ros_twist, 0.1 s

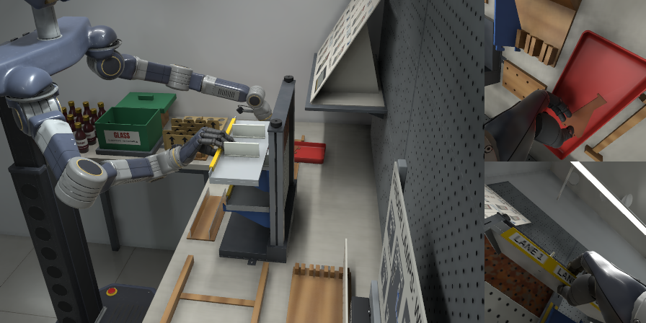R 577 -116 303, 98 1 -20, 19 7 98, 2, tips 16 37 124, 22 54 125, 5 54 125, -13 52 121, -27 58 108. L 644 462 24, 48 62 -62, 3 69 72, 15, tips 15 -32 124, 24 -62 125, 6 -62 125, -10 -41 62, -22 -40 57. Base. Camera 835 -1239 912, -17 85 -50, 98 18 -4

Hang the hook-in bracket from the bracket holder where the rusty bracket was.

right_twist: {linear: {x: 0.000, y: 0.000, z: 0.000}, angular: {x: 0.00, y: 0.00, z: 0.00}}
right_gripper: {position: 0.000}
right_thumb: {thumb_x: 0.000, thumb_y: 0.000, thumb_z: 0.000}
right_index: {index_x: 0.000, index_y: 0.000, index_z: 0.000}
right_middle: {middle_x: 0.000, middle_y: 0.000, middle_z: 0.000}
right_ring: {ring_x: 0.000, ring_y: 0.000, ring_z: 0.000}
right_little: {little_x: 0.000, little_y: 0.000, little_z: 0.000}
left_twist: {linear: {x: -0.032, y: -0.061, z: 0.062}, angular: {x: -0.13, y: -0.03, z: 0.00}}
left_gripper: {position: 0.023}
left_thumb: {thumb_x: 0.000, thumb_y: 0.023, thumb_z: 0.000}
left_index: {index_x: 0.001, index_y: -0.026, index_z: -0.001}
left_middle: {middle_x: 0.000, middle_y: -0.027, middle_z: -0.001}
left_ring: {ring_x: 0.000, ring_y: 0.001, ring_z: 0.015}
left_little: {little_x: -0.001, little_y: 0.003, little_z: 0.012}
cmd_vel: {linear: {x: 0.000, y: 0.000}, angular: {z: 0.00}}
